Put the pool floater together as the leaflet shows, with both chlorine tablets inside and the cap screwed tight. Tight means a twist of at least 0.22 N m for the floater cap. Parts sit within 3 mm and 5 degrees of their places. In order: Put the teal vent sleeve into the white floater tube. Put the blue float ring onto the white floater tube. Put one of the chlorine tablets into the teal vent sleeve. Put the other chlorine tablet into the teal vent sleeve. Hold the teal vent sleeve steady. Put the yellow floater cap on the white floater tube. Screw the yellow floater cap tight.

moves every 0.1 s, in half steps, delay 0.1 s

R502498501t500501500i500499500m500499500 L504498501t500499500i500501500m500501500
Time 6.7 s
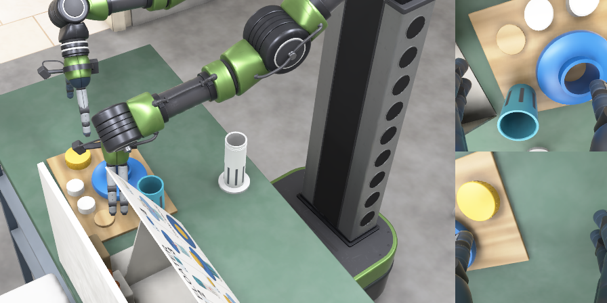C546 R422788563495599491468507594126t500425646i512574647m488574647e492736631 L448788507493600499485500599126t500575645i512426647m488426647e529710530

R503494503499498504500t500509500i500491500m500491500 L511492503499496502500t500491500i500509500m500509500
R504488509498494509500t500512500i500488500m500488500 L525480508498490507500t500488500i500512500m500512500
R505482513496492516500t500511500i500489500m500489500 L537472515496486509500t500489500i500511500m500511500
R504474517495488520500t500510499i500490499m500490499 L549464521495482514500t500489500i500511500m500511500
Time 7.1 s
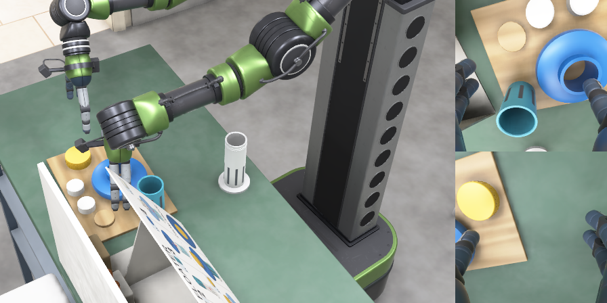C546 R422788563493599490466507594112t500435646i512564647m488564647e493737631 L450786507491600498481500598112t500566646i512436647m488436647e533715532

R505470521494484524500t500511500i500489500m500489500 L560456526492478517500t500489500i500511500m500511500
R504466526493482529500t500502500i500499500m500499500 L571448529491472521500t500498500i500502500m500502500
R505464528492480533500t500501500i500499500m500499500 L583438535489466523500t500501500i500500499m500500499
R503462528492480533500t500501500i500499500m500499500 L593430541488462528500t500498500i500500499m500500499
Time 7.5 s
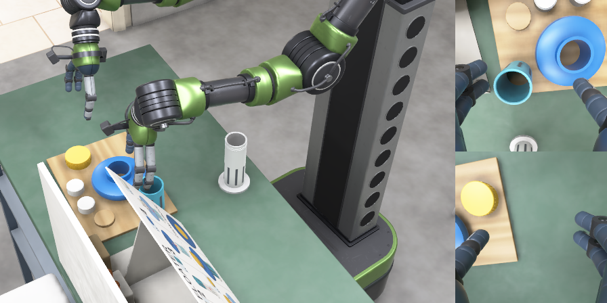C546 R422782567478596485456504590095t500443646i512556647m488556647e499740636 L460778512481598491467502594095t500557646i512445647m488445647e549732540

R502468524492482527500t500514500i500489500m500489500 L595428540488460528500t500487500i500510500m500510500
R502478516495488520500t500524499i500481500m500481500 L588432540490464527500t500501499i500502500m500502500
R502488508497494511500t500502500i500498500m500498500 L569446530493470520500t500501500i500502501m500502501
L547464521495480514500t500502499i500499500m500499500
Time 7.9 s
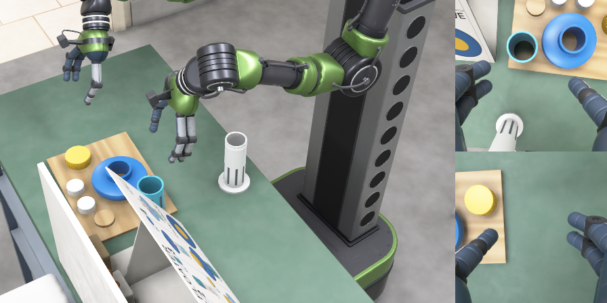C546 R422777571465591478447501585068t500459646i512544647m488544647e505743640 L476766518469593479446501584087t500553646i512449647m488449647e572744553

L525480510498488507500t500498500i500501500m500501500
R500500500
L504496501t500499500
hold
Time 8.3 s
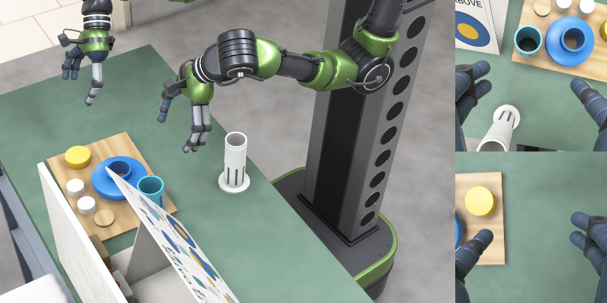C546 R422777571464591477447500585085t500449646i512551647m488551647e506744641 L480762520466591475440500580087t500553646i512449647m488449647e579746557

hold
hold
hold
R502498501 L502500501
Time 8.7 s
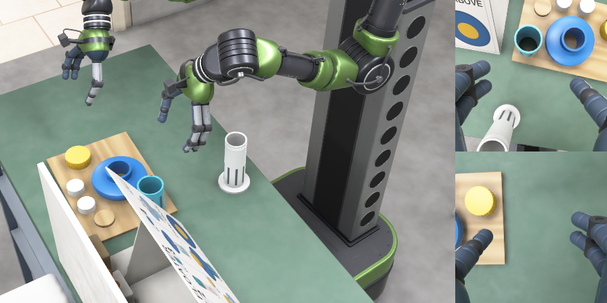C546 R422777571464591477447500585085t500448646i512551647m488551647e506744641 L480762520466591475440500580086t500552645i512449647m488449647e579746557

R504496501 L502500501
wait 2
R502498501
hold
L502498501
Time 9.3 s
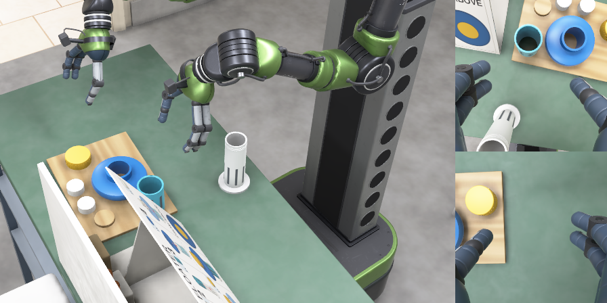C546 R422776571464591477447500585085t500448646i512551647m488551647e506744641 L480762520466591475440500580086t500552645i512449647m488449647e580746557

B499498504
B498495514
B497490526
B496485538
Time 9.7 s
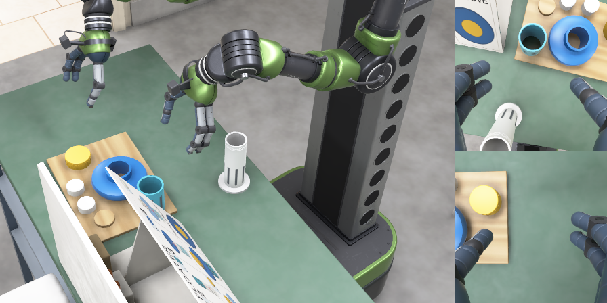C546 R423776568465591476444500583085t500448646i512551647m488551647e506744641 L483762518467591474438500578086t500552645i512449647m488449647e581746558

L501498504498500500500 B494481549
B493477559
B492474567
B492472573
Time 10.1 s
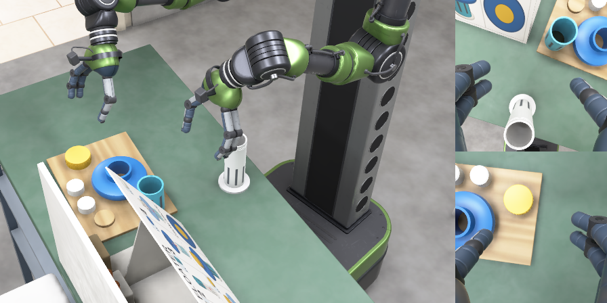C546 R430776553469591471432500574085t500448646i512551647m488551647e501744638 L497762513471591469427500568086t500552645i512449647m488449647e587746567

R500500502 B492471577
B492470578
B491470578
B491471575
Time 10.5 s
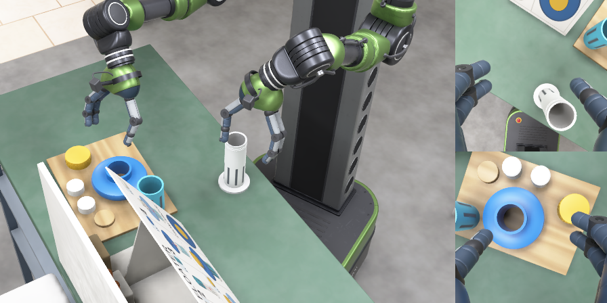C546 R445777533476591465417500556085t500448646i512551647m488551647e494744632 L519762510479591463413500550086t500552645i512449647m488449647e594746581

B492473570
B493475563
B494479555
B495483545
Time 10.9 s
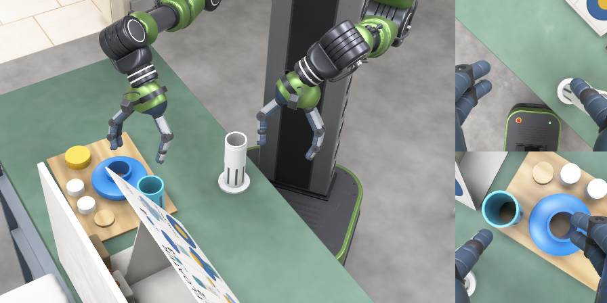C546 R461777519484591461408500539085t500448646i512551647m488551647e490744625 L538762511487591460405500531086t500552645i512449647m488449647e598746597

B496487534
B497492522
hold
hold
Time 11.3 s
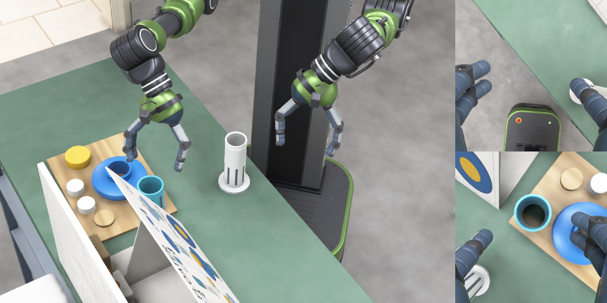C546 R469777513488591460405500530085t500448646i512551647m488551647e488744621 L546762512491591459403500522086t500552645i512449647m488449647e598746605

hold
hold
hold
hold
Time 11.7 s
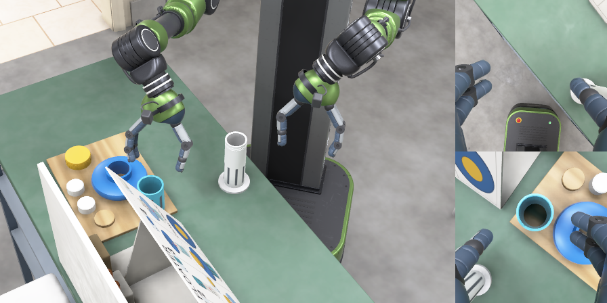C546 R470777513487591460405500530085t500448646i512551647m488551647e488744621 L547762512491591459403500523086t500552645i512449647m488449647e598746605

L531502498498492500500
L565508494496484501500
L604514488496476501500
L625518487494472501500
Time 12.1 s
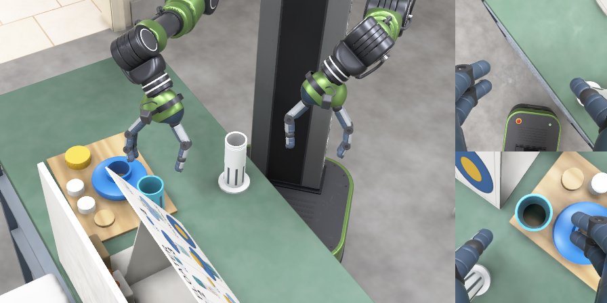C546 R469777513488591460405500530085t500448646i512551647m488551647e488744621 L553763511493590457401500517086t500552645i512449647m488449647e600747607

L629518486494470500500
L618518487494472500500
L588512490496478499500
L558508494498486499500
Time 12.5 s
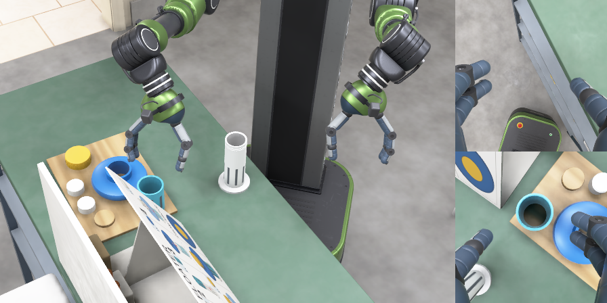C546 R470777513487591460405500530085t500448646i512551647m488551647e488744621 L575766508500589454400500500086t500552645i512449647m488449647e604748614

L529504499
hold
L504500501500498500500
hold
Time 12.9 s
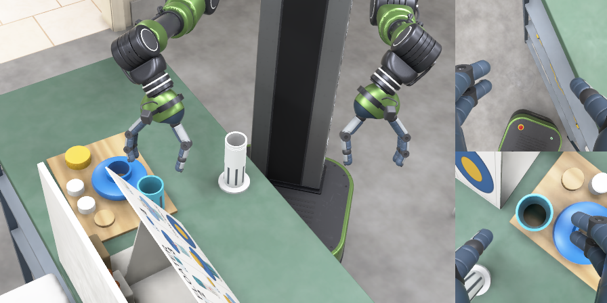C546 R469777513487591460405500530085t500448646i512551647m488551647e488744621 L581767507502588453400500495086t500552645i512449647m488449647e605748615

L500498502
R500502500t500503500i500497500m500497500
R496518491t500504500i500496500m500496500
R489538480i500496500m500496500
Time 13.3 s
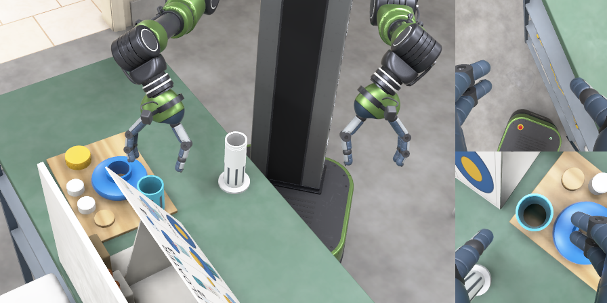C546 R469777513487591460405500530083t500449646i512550647m488550647e488744621 L581767507502588453400500495086t500552645i512449647m488449647e604748615

R487550474t500504500i500496500m500496500
R488550476t500504500i500496500m500496500
R492544484t500504500i500496500m500496500
R494536491t500504500i500495500m500495500
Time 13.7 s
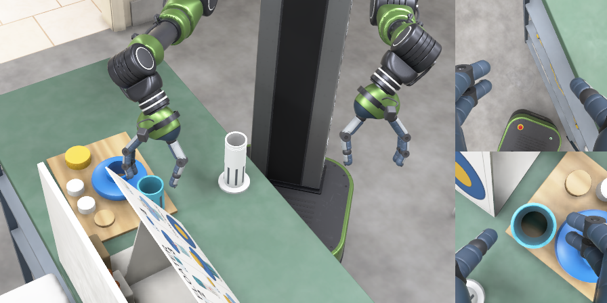C546 R467786509488591460405500530074t500454646i512545647m488545647e487742618 L581767507502588453400500495086t500552645i512449647m488449647e604748615

R497528497t500504500i500495500m500495500
R500520500t500505500i500495500m500495500
R500512500t500505500i500495500m500495500
Rt500505500i500495500m500495500
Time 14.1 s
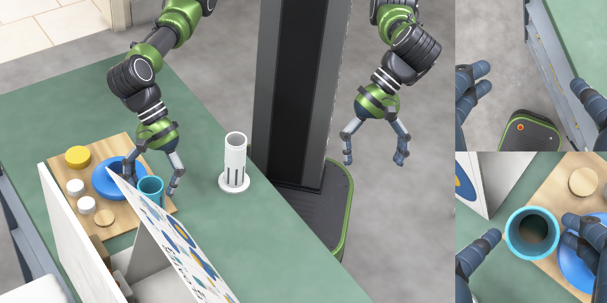C546 R467791508487591460405500530064t500459646i512540647m488540647e486742617 L581767507502588453400500495086t500552645i512449647m488449647e605748615

R500500502t500505500i500495500m500495500
Rt500505500i500495500m500495500
Rt500505500i500495500m500495500
Rt500505500i500495500m500495500
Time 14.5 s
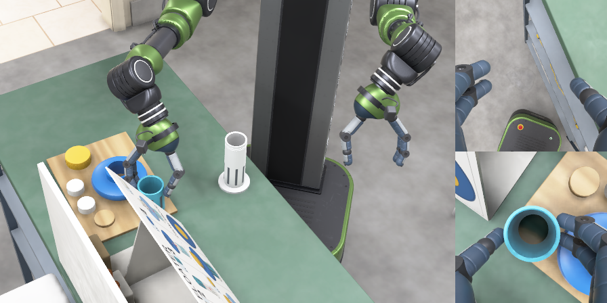C546 R467791507487591460405500530052t500465646i512534647m488534647e486742617 L581767507502588453400500495086t500552645i512449647m488449647e604748615

Rt500501500i500499500m500500499
Rt500506499i500496499m500496499
Rt500511497i500492498m500492498
Rt500515496i500489498m500488498
hold
R500494502i500489498m500488498
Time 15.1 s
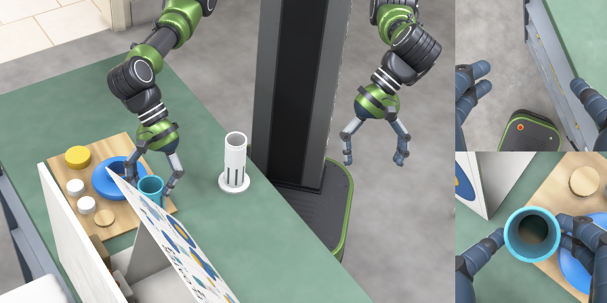C546 R467791508487591460405500530049t500467645i512533647m488534646e486742617 L581767507502588453400500495086t500552645i512449647m488449647e605748615

R502468501i500488498
R505436505
R521402511500498500500
R538384519500494500500
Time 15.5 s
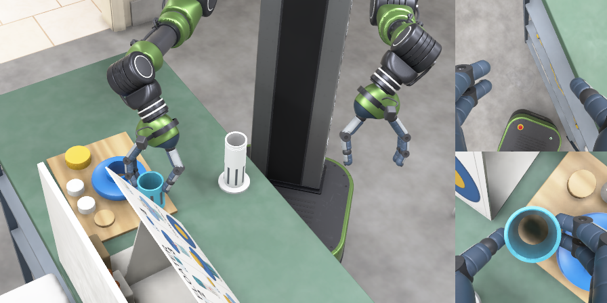C546 R467787508487591460405500530048t500468645i512533647m488534646e487742617 L581767507502588453400500495086t500552645i512449647m488449647e604748615

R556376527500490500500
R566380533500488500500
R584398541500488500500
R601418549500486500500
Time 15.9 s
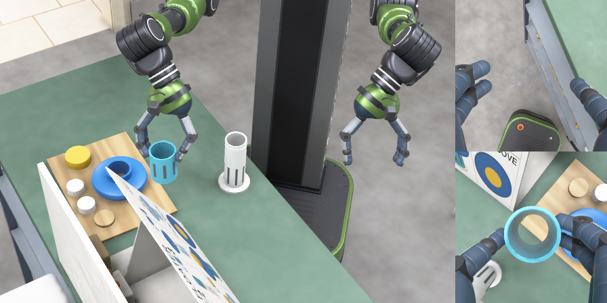C546 R475766511489590459403500526048t500468645i512533647m488534646e488743617 L581767507502588453400500495086t500552645i512449647m488449647e605748615

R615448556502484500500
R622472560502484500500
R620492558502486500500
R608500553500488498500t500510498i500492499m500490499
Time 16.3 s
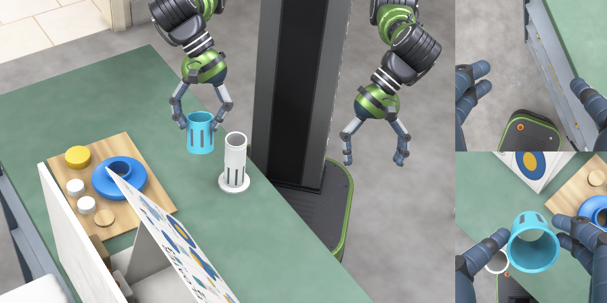C546 R494755520492591458402500517036t500474644i512526646m488529646e494744622 L581767507502588453400500495086t500552645i512449647m488449647e605748615

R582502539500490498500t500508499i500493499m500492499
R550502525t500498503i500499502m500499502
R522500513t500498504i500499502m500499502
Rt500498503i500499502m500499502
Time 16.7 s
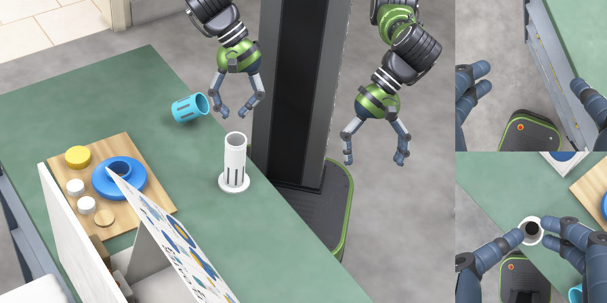C546 R510755528495591458401500511017t500484642i512518645m488518645e497746629 L581767507502588453400500495086t500552645i512449647m488449647e604748615

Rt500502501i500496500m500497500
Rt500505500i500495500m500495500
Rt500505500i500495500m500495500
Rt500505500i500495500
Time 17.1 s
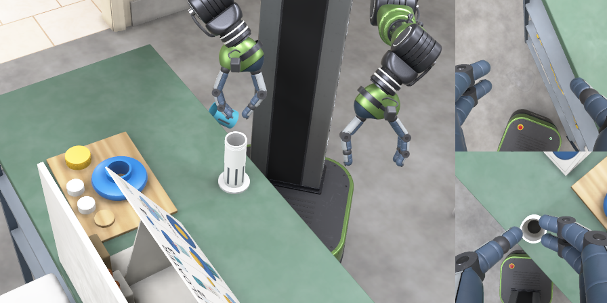C546 R511755528496591458401500511017t500483645i512516646m488517646e498746629 L581767507502588453400500495086t500552645i512449647m488449647e604748615

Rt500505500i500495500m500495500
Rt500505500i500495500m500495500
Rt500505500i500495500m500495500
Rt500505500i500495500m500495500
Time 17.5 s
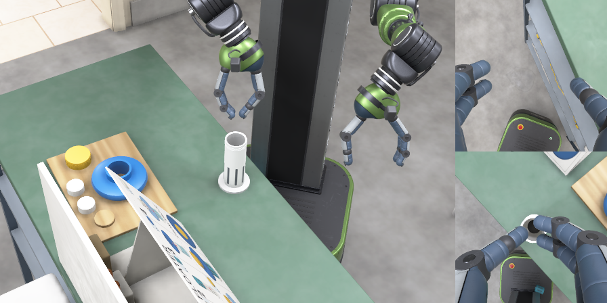C546 R511755528496591458401500511005t500489645i512511647m488512647e498746629 L581767507502588453400500495086t500552645i512449647m488449647e604748615

Rt500505500i500495500m500495500
R505500513498498500500t500492500i500508500m500506500
R516502537498494500500t500482500i500517500m500516500
R526508570498492499500t500478500i500523500m500524500
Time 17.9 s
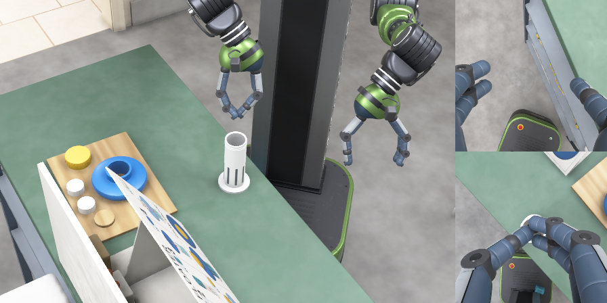C546 R511755528496591458401500511000t500493646i512507647m488508647e498746630 L581767507502588453400500495086t500552645i512449647m488449647e604748615

R531514599497490497500t500474500i500526500m500527500
R530522618499490496500t500471500i500528500m500528500
R524532626503490495500t500469500i500531500m500530500
R515540624507494494500t500476500i500525500m500524500
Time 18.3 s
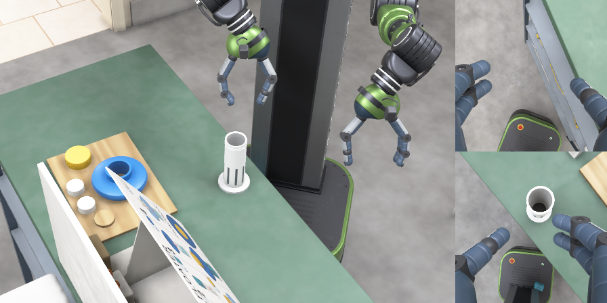C546 R516757543499590456400502505055t500463646i512535647m488536647e498748645 L581767507502588453400500495086t500552645i512449647m488449647e604748615

R506550620511498493500t500486499i500516499m500515499
R500558615513502493500
R495566613516504492500
R494572607518506491500t500499500
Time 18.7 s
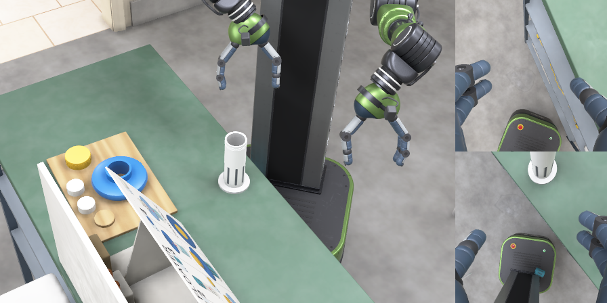C546 R518766565504592461400505503102t500440646i512559647m488559647e498746668 L581767507502588453400500495086t500552645i512449647m488449647e604748615

R493576603520510491500
R492580599520512491500
R493584597521514493500
R495588594523516492500
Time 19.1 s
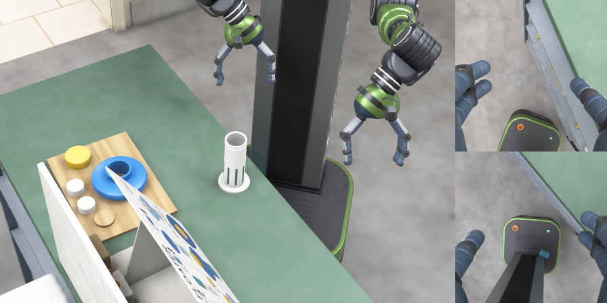C546 R517779584507596472401510509104t500439646i512560647m488560646e500740686 L581767507502588453400500495086t500552645i512449647m488449647e604748615

R497590594523516492500
R498590591523516492500
R501590593523516492500
R503588592521516495500
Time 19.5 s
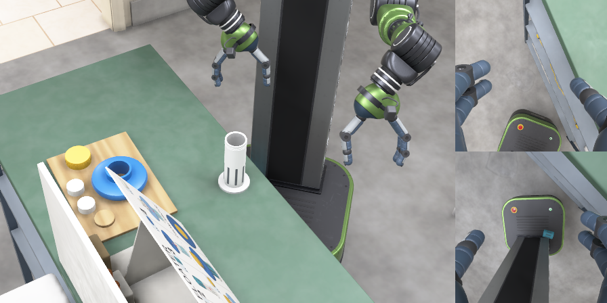C546 R516795600510598484403513520104t500439646i512560647m488560646e504734698 L581767507502588453400500495086t500552645i512449647m488449647e604748615

R504588590521516495500
R506580583519514495500
R507566570517512496500
R507546552512508497500
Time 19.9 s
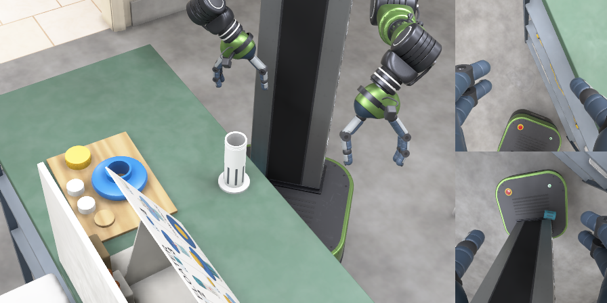C546 R517811616513599496406513532104t500439646i512560647m488560646e508729704 L581767507502588453400500495086t500552645i512449647m488449647e604748615

R503526530
hold
hold
hold
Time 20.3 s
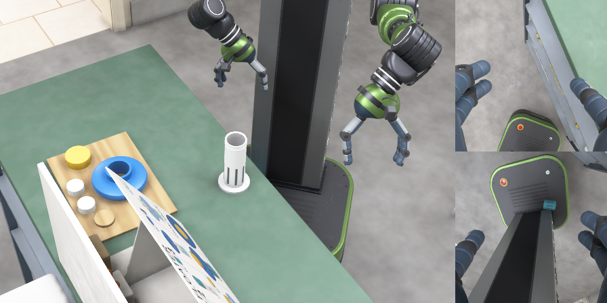C546 R518817623514599501407513536104t500439646i512560647m488560646e510728705 L581767507502588453400500495086t500552645i512449647m488449647e604748615

hold
hold
R500500498
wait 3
R499502502
R501514512504502501500
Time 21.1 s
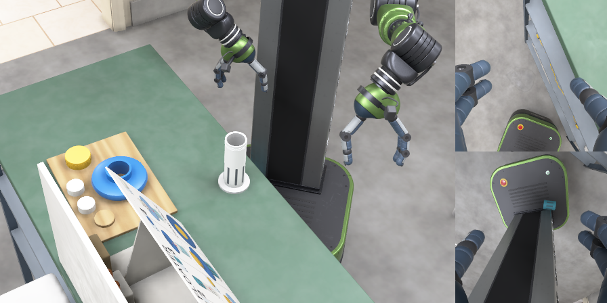C546 R518818623514599501407513536104t500439646i512560647m488560646e510728705 L581767507502588453400500495086t500552645i512449647m488449647e604748615

R504538532510504499500
R509568560516508498500
R512594590522512497500
R519608617526514498500
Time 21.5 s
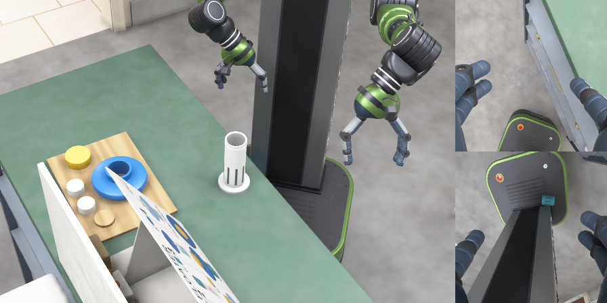C546 R519823628515599506408511538104t500439646i512560647m488560646e510728705 L581767507502588453400500495086t500552645i512449647m488449647e604748615

R526610636531514498500
R530602645531514498500e510498499
R531586639529512499500
R530564618524510498500
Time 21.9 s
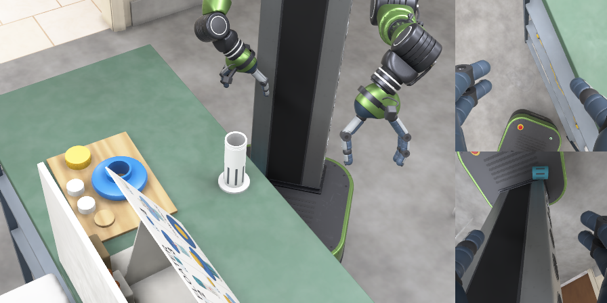C546 R523843650517596522412505547104t500439646i512560647m488560646e512728704 L581767507502588453400500495086t500552645i512449647m488449647e604748615

R523540583516506500500
R511520545508504500500
R504506517
hold
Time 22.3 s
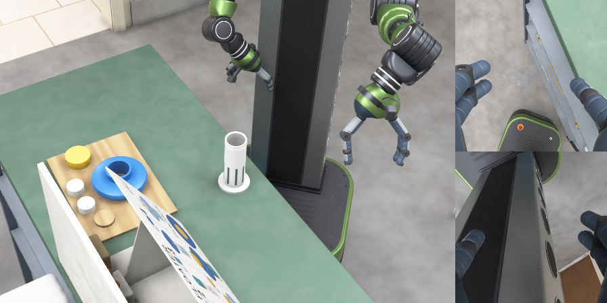C546 R527852667519593531415500552104t500439646i512560647m488560646e516728704 L581767508502588453400500495086t500552645i512449647m488449647e604748615

hold
hold
hold
R500502500 L500502500
R500508500e498508500 L500506500e500508500
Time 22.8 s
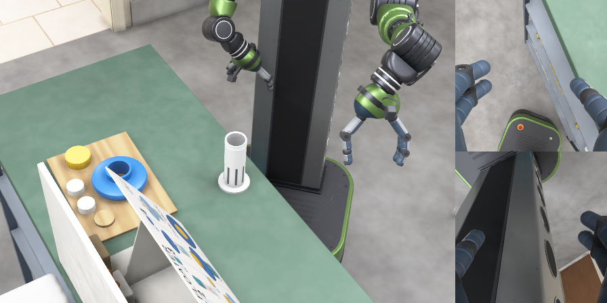C546 R527852668520593532415500552104t500439646i512560647m488560646e515728704 L581767508502588453400500495086t500552645i512449647m488449647e604748615

R498516500e498516500 L500514500e500516500
R498524500e499526502 L500524502e500526500
R500530500e500532502 L500530502e500534500
R500538500e500540500 L500540502e500542500
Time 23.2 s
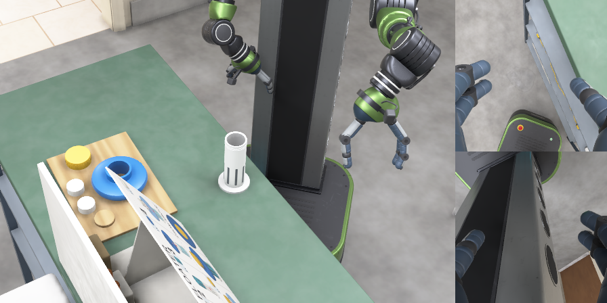C546 R527855668519593532415500552104t500439646i512560647m488560646e515730704 L581770507502588453400500495086t500552645i512449647m488449647e604750615

R500546500e500548498 L500546500e500546500
R500554500e499552496 L500554500e500548502
R500562500e498556490 L498560500e501550504
R500558502e499554494 L498556500e501550504
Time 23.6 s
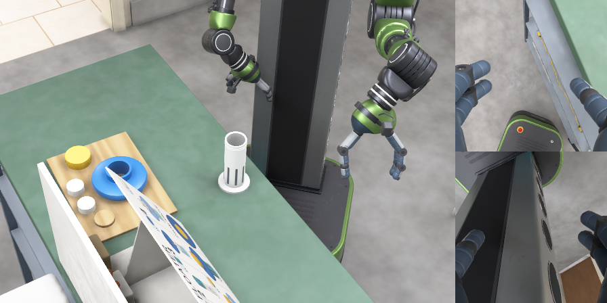C546 R527864668520593532415500552104t500439646i512560647m488560646e515738704 L581779507502588453400500495086t500552645i512449647m488449647e604758615

R500554502e499552496 L500554502e500550502
R500548502e500550500 L500548502e500550500
R500548500e500550500 L500548502e500550500
R500550500e500550500 L500548500e500550500
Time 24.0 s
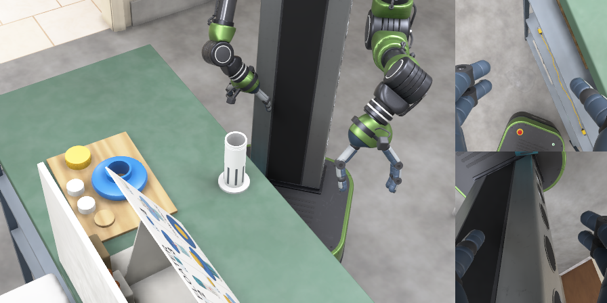C546 R527874668520593532415500552104t500439646i512560647m488560646e515748703 L581789508502588453400500495086t500552645i512449647m488449647e605767616

R500548502e500550502 L500546500e500550498
R500550502e500550500 L500548500e500550498
R500550500e500550500 L500550500e500550500
R500550500e500550500 L500550500e500550500
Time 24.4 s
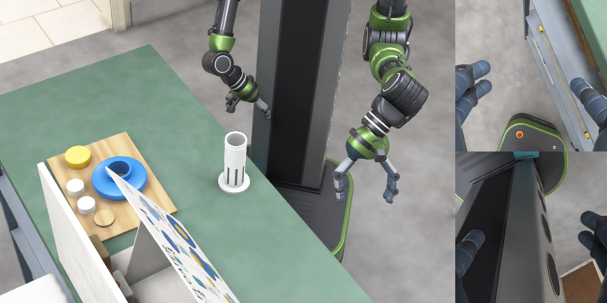C546 R527882668520593532415500552104t500439646i512560647m488560646e515757703 L581798507502588453400500495086t500552645i512449647m488449647e605776615

R500548500e500550500 L500548502e500550500
R500550500e500550500 L500550502e500550500
R500550500e500550500 L500550502e500550500
R500550500e500550500 L500550500e500550500
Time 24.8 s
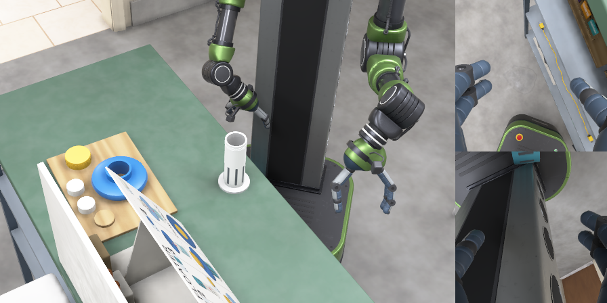C546 R527892668520593532415500552104t500439646i512560647m488560646e515765703 L581807508502588453400500495086t500552645i512449647m488449647e605785616

R500548502e499548502 L498548500e500550498
R500548502e499548502 L498546500e500550498
R500550500e500550500 L500550500e500550500
R500550500e500550498 L500550500e500550500
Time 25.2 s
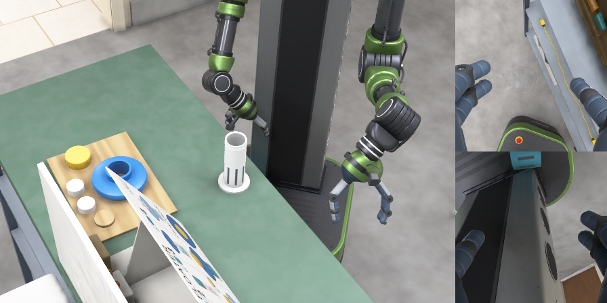C546 R527900668520593532415500552104t500439646i512560647m488560646e515774703 L581816508502588453400500495086t500552645i512449647m488449647e605794616

R500550500e500550500 L500550500e500550500
R500548500e500550502 L500546502e500550500
R500550500e500550500 L500548502e500550500
R500548500e500550500 L500548502e500550500
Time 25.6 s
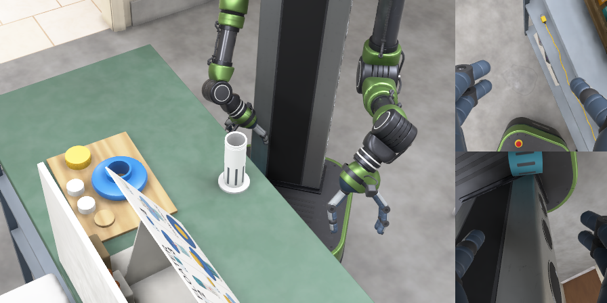C546 R527909668520593532415500552104t500439646i512560647m488560646e515783703 L581825508502588453400500495086t500552645i512449647m488449647e605803616

R500550502e500550500 L500550500e500550500
R500550500e500552500 L500552500e500550500
R500552500e498552499 L500552500e500550500
R500548500e498550500 L500548500e500550500
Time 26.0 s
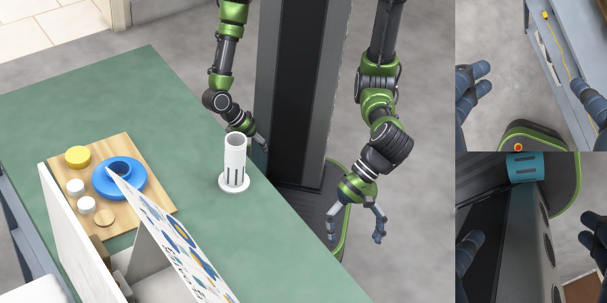C546 R527918668520593532415500552104t500439646i512560647m488560646e515792703 L581834507502588453400500495086t500552645i512449647m488449647e605812616

R500546500e500548502 L500546500e500550500
R500548502e500550500 L500546500e500550500
R500552500e500550498 L500550502e500550500
R500552500e500550498 L500550502e500550500
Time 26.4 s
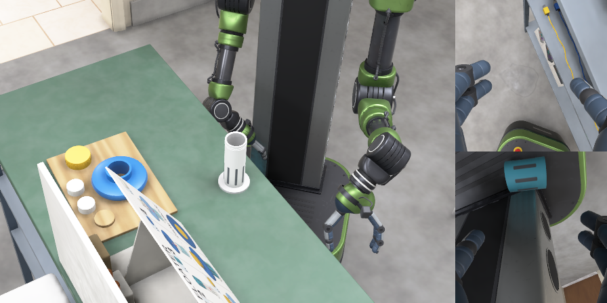C546 R527927668520593532415500552104t500439646i512560647m488560646e515801703 L581842507502588453400500495086t500552645i512449647m488449647e605820615

R500548500e500550500 L499548502e500550500
R500548500e500550500 L498548500e500550500
R500548502e500550500 L500548500e500550500
R500548500e500550500 L500548500e500550498
